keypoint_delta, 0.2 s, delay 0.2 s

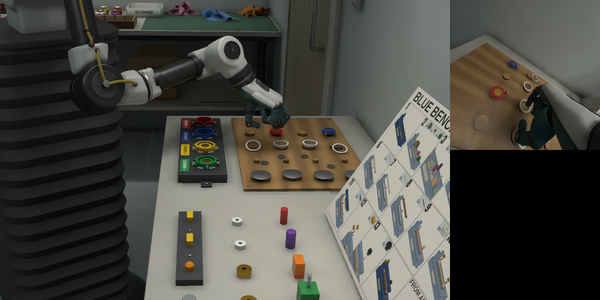R 113 510 1323, 1 100 2, 100 -1 -9, 17, tips 17 25 106, 17 70 108, 6 43 74, -10 40 66, -22 39 59. Base. Camera 551, 1 39 92, 100 -2 0

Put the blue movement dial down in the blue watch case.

R588500543496500498504500492t500500500i500500500m500500500l501500500 B500500500
